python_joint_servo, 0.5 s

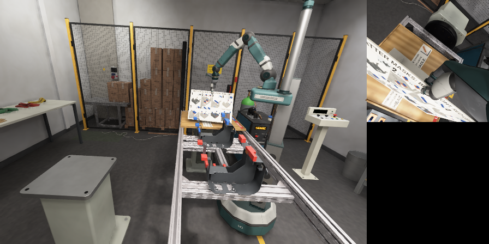R joints 12 31 108 42 60, 515 -62 288, -20 58 -79, 24 -76 -61, 0, tips 15 40 124, 21 52 126, 5 53 124. Torso joints 937. Base. Camera 50 1421 517, 43 -84 -34, -88 -48 5
arm.servo_j([0.217, 0.543, 1.891, 0.725, 1.041])
arm.gripper.move(0.000)
arm.move_thumb(0.015, 0.040, 0.124)
arm.move_index(0.021, 0.052, 0.126)
arm.move_middle(0.005, 0.053, 0.124)
torso.move(0.937)
base.move(0.000, 0.000, 0.000)

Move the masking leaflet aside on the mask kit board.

arm.servo_j([0.279, 0.657, 1.678, 0.833, 0.938])
arm.move_thumb(0.020, 0.075, 0.104)
arm.move_index(0.019, 0.025, 0.111)
arm.move_middle(0.005, 0.043, 0.119)
